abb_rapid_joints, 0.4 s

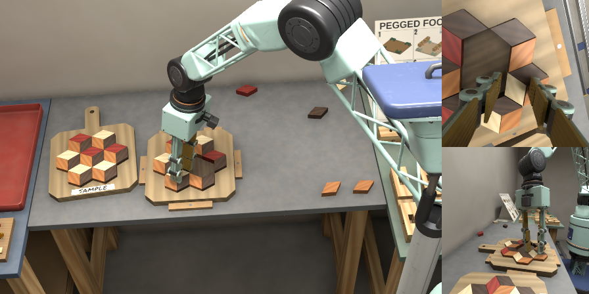R joints -50 42 95 16 40 -23, 527 685 855, -10 17 -98, -86 48 17, 46. Torso joints 23. Base. Camera -634 521 2285, 65 3 -76, -3 -100 -6
MoveAbsJ [-49.9,42.3,95.0,16.4,40.1,-22.7], vmax, fine, tool0;
g_MoveTo 46.4;
Set_torso [23.1];
Set_base [0.0,0.0,0.0];

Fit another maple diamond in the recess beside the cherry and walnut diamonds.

MoveAbsJ [-50.6,42.4,94.7,16.3,40.2,-21.8], vmax, fine, tool0;
Set_base [0.1,0.0,0.0];
